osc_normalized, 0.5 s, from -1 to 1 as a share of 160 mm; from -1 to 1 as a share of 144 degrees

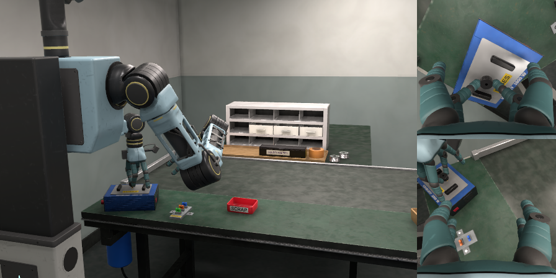R 536 -153 149, 32 63 -71, 89 -46 0, 112, tips 19 -66 131, 19 66 131, -19 66 131, -19 -66 131. L 490 28 84, -1 0 -100, -72 -70 1, 112, tips 19 75 127, 19 -75 127, -19 -18 130, -19 18 130. Base. Camera -918 -730 591, 92 31 -22, 31 -95 -2

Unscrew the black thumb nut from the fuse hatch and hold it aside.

[0.000, 0.000, 0.000, 0.000, 0.000, 0.000, -1.00, 0.000, 0.000, 0.000, 0.000, 0.000, 0.000, 0.000, 0.000, 0.000, 0.000, 0.000, 0.000, 0.001, 0.122, 0.007, 0.000, -0.002, 0.445, -1.00, 0.000, 0.000, 0.000, 0.000, 0.000, 0.000, 0.000, 0.000, 0.000, 0.000, 0.000, 0.000, 0.000, 0.000, 0.000]
